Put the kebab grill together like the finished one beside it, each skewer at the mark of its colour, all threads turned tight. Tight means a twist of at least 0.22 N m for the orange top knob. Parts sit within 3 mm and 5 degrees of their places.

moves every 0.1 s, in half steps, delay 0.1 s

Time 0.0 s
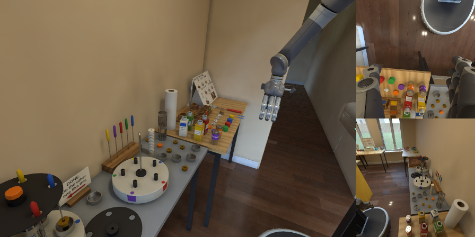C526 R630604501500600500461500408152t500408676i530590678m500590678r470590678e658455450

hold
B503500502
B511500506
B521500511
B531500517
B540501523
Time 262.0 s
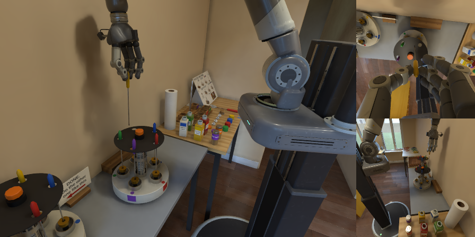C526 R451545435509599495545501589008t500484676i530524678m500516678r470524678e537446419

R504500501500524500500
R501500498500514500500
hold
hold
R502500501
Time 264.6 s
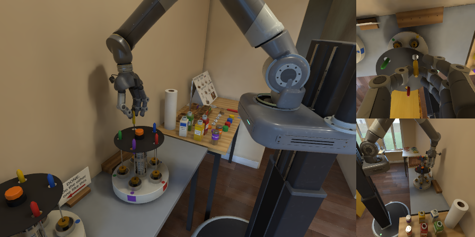C526 R452588440512599496558497582008t500484676i530524678m500516678r470524678e520459424

hold
R500500503
hold
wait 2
R501510496
R499520494
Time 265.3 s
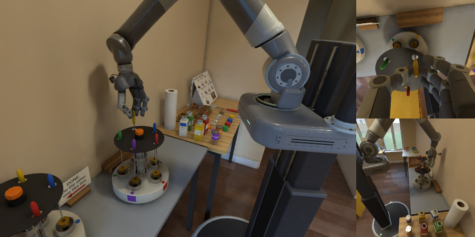C526 R452589440512599496558497582008t500484676i530524678m500516678r470524678e519459424

R498528496
R498530499
R500534500
R498536499502500501500
R497532498
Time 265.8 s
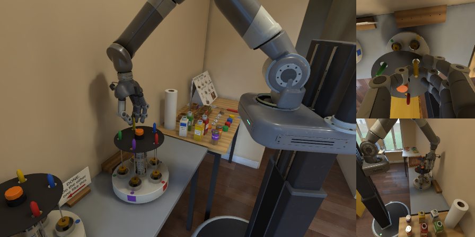C526 R452598440512599496558496582008t500484676i530524678m500516678r470524678e515463425

R498522499501500498500
R500510500
R500502500
hold
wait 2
Rt500499500m500499500
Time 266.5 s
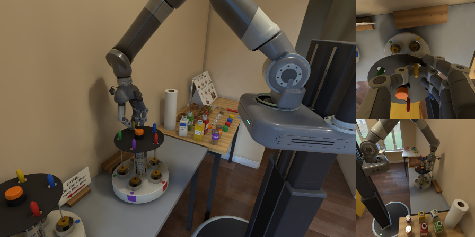C526 R452600440513599497557495582009t500483676i530524678m500516679r470524678e513465425

Rt500499500
Ri500501500m500501500r500501500
Rt500499500i500503500m500502500r500503500
Rt500497500i500504500m500503500r500504500
Rt500496500i500505500m500504500r500505500
Rt500492499i500503500m500507499r500503500
Ri500499500m500505499r500499500
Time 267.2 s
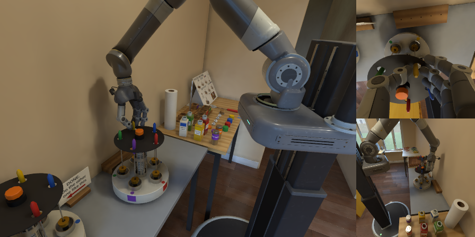C526 R452601440513599497557495582019t500479676i530528678m500521679r470528678e513465425

Rt500495500i500496500r500496500
R500498500t500494500i500499500m500504500r500499500
R500484500t500492500i500504500m500507500r500504500
R500468500
R502460497
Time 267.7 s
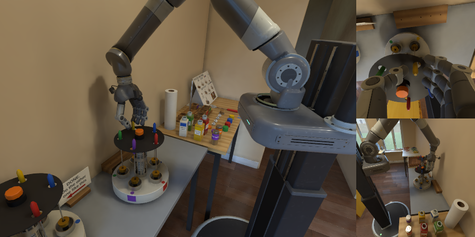C526 R452597440513599497558495582036t500469676i530529678m500529678r470529678e515463424

R507462493t500498500i500501500r500501500
R518458486500500503500
R529448476503500507500
R542434466503500510500e571440479
R550422457503500510500
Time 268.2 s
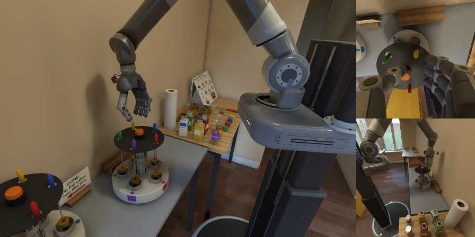C526 R458583434508600498558497582040t500467676i530531678m500530678r470531678e527452420

R549422459503500510500
R544432462501500508500
R532450472501500506500
R520466482
R509482491500500500500
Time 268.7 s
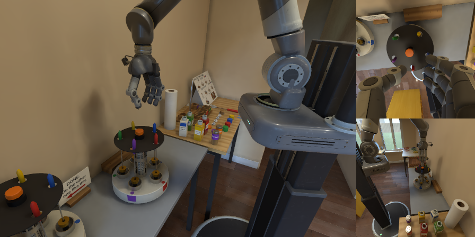C526 R468567425500600500558500582040t500467676i530531678m500530678r470531678e548440413

hold
hold
hold
hold
hold
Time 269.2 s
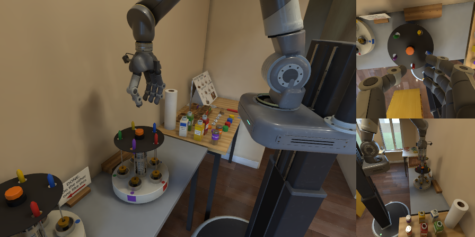C526 R468566425500600500558500582040t500467676i530531678m500530678r470531678e548440413

hold
hold
hold
hold
hold
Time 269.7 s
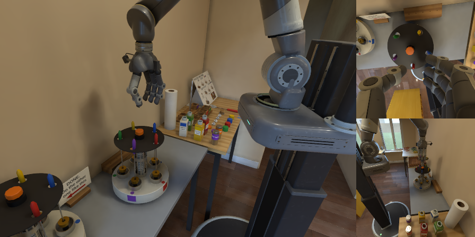C526 R468566425500600500558500582040t500467676i530531678m500530678r470531678e548440413

hold
hold
hold
hold
hold
